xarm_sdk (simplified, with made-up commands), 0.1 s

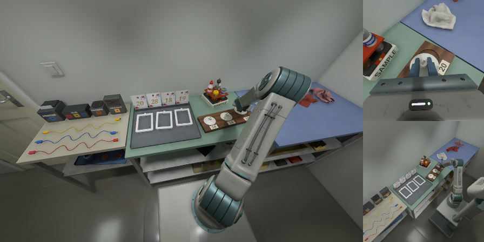R 599 -421 116, 53 -54 -65, -72 -70 0, 19. Base. Camera 1 136 715, 66 -12 -74, -17 -98 0
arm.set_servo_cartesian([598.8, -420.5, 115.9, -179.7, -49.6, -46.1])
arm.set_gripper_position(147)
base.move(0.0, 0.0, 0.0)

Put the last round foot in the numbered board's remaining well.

arm.set_servo_cartesian([605.5, -446.3, 97.3, -180.2, -49.9, -46.4])
arm.set_gripper_position(0)
